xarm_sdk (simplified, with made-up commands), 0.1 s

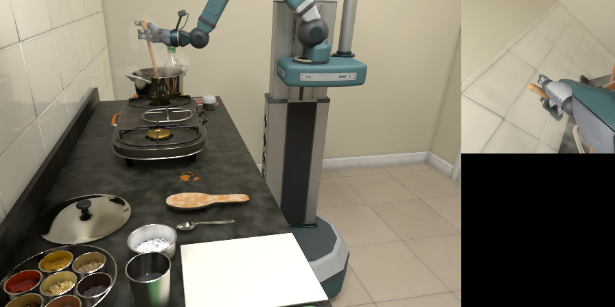R 57 -654 1195, 55 -83 7, -82 -56 -11, 0, tips 54 100 78, 23 46 56, 5 45 54. Base. Camera 1446 -395 1343, -91 6 -41, 7 100 0
arm.set_servo_cartesian([57.2, -653.9, 1195.4, -56.5, -82.4, -179.5])
arm.set_gripper_position(0)
arm.move_thumb(53.9, 99.9, 78.0)
arm.move_index(22.7, 46.4, 56.1)
arm.move_middle(5.4, 45.2, 53.5)
base.move(0.0, 0.0, 0.0)

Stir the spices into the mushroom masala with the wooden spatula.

arm.set_servo_cartesian([33.1, -612.4, 1198.1, -35.0, -80.6, -203.1])
arm.move_thumb(54.7, 99.9, 77.9)
arm.move_index(23.0, 48.6, 55.4)
arm.move_middle(5.4, 48.0, 52.0)
base.move(0.1, 0.0, 0.0)
